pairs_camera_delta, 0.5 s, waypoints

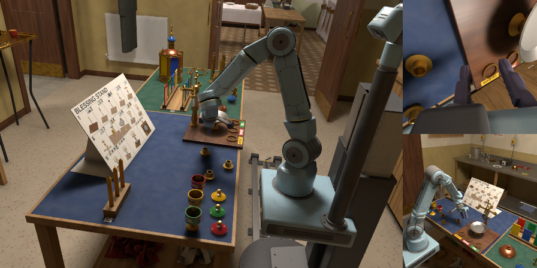R 35 -18 1360, 1 56 83, 18 -81 55, 39. Base. Camera 731, 6 -88 -48

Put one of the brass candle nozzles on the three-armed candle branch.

position x=-19 y=+61 z=-56 rotation rx=-26.7 ry=-4.4 rz=+1.1 | base forward=+0 left=+0 turn_left=+0.0
